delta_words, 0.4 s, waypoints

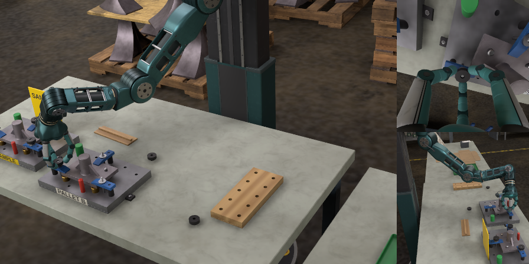R -516 994 1520, 0 100 0, 71 0 -71, 29, tips 0 -22 152, 18 11 153, -21 12 153. Base. Camera 1080, -4 52 85, 100 8 0

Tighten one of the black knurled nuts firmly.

R left 1 near 1 cw 40 tipleft 1 close 18t500518491i479487487m524486487 B500500500
